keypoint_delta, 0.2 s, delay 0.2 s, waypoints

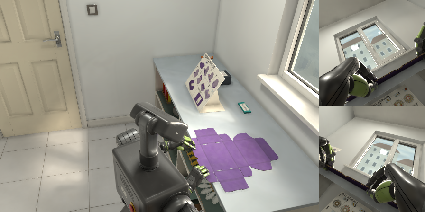R 246 1133 1049, 67 31 68, 22 -95 21, 0, tips 14 38 124, 23 51 124, 4 51 124, -13 49 121, -28 51 109. L 212 1133 1217, 94 31 -13, -31 95 3, 0, tips 15 -38 124, 21 -50 126, 4 -51 123, -12 -50 121, -28 -49 109. Base. Camera 1905, 1 56 83, 100 -1 0

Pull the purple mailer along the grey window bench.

R500505500499506498501494501t500495500i500505500m500505500r500505500l500505500 L502504501496509499500500499t500504500i500493501m500495500r500496500l500495500 B500500500
